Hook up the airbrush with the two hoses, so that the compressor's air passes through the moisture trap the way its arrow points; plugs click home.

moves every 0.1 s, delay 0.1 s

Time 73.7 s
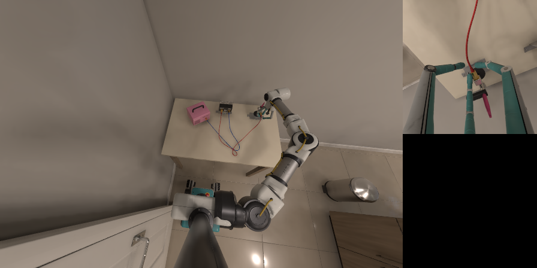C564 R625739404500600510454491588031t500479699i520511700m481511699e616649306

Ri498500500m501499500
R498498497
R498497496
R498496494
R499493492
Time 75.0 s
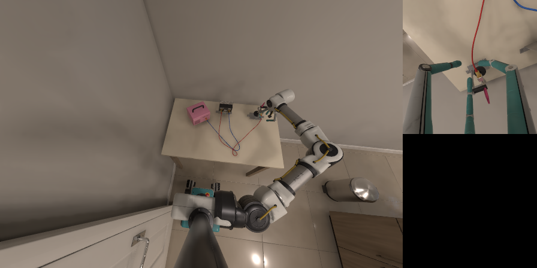C564 R624725391509597522454485587050t500469699i527516700m473516699e634640281

R488474451521501487500
R487475449520501488500
R488478455515500491500
R492483466509500495500
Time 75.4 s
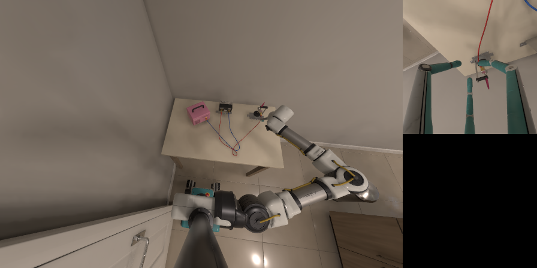C564 R622715376524586545451470582050t500469699i527516700m472516699e643647257

R495489481
R497495492500500499500
hold
hold
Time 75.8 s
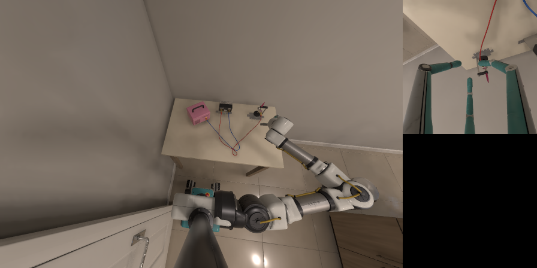C564 R621712370526583550450467580050t500469699i527516700m472516699e644649253

hold
hold
hold
hold
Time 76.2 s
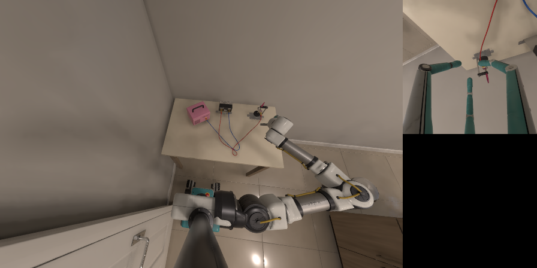C564 R621712369526583550450468581050t500469699i527516700m472516699e644649253

hold
hold
hold
hold
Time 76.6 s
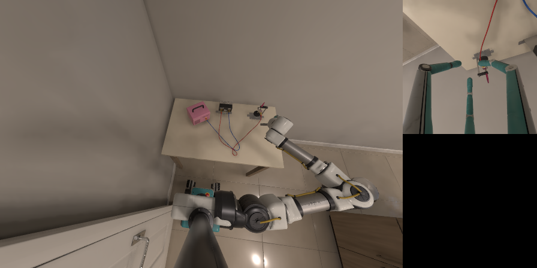C564 R621712369526583550450468581050t500469699i527516700m472516699e645649253

done
